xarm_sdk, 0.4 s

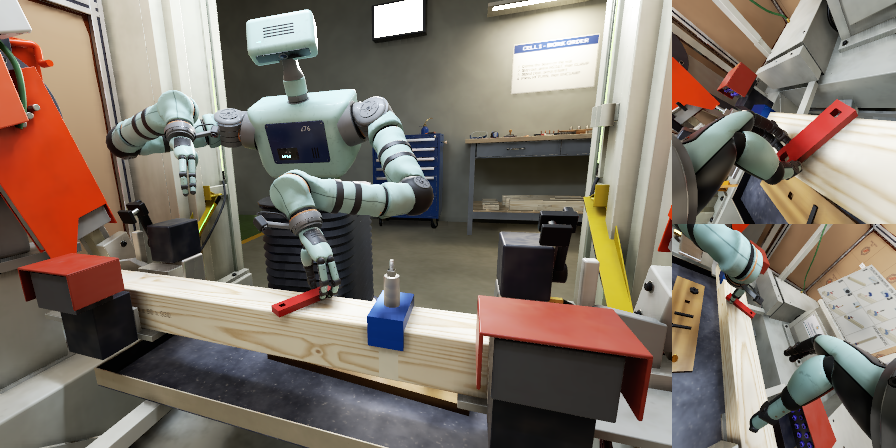R 527 -112 798, -1 0 -100, 82 58 -1, 81, tips 13 -10 103, 18 89 104, 3 90 105. L 603 204 613, 0 0 -100, -60 -80 0, 22, tips 13 -23 104, 19 -57 105, 3 -58 105. Base. Camera 1166 414 870, -93 -29 -21, -28 96 -4
right.set_servo_cartesian([526.8, -111.9, 798.1, -179.6, 0.0, 125.2])
right.set_gripper_position(850)
right.move_thumb(12.6, -10.4, 103.3)
right.move_index(17.8, 89.0, 104.3)
right.move_middle(3.4, 89.7, 105.3)
left.set_servo_cartesian([603.4, 203.7, 613.2, 179.8, -0.1, -36.8])
left.set_gripper_position(235)
left.move_thumb(12.7, -22.6, 103.9)
left.move_index(18.9, -57.0, 105.2)
left.move_middle(3.0, -58.0, 104.6)
base.move(0.0, 0.0, 0.0)

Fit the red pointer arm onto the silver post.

right.move_thumb(12.6, -10.3, 103.3)
left.set_servo_cartesian([606.4, 244.0, 659.0, 179.6, -0.1, -53.4])
left.set_gripper_position(77)
left.move_thumb(15.9, -48.0, 94.6)
left.move_index(17.4, -38.9, 99.1)
left.move_middle(3.2, -49.6, 101.8)
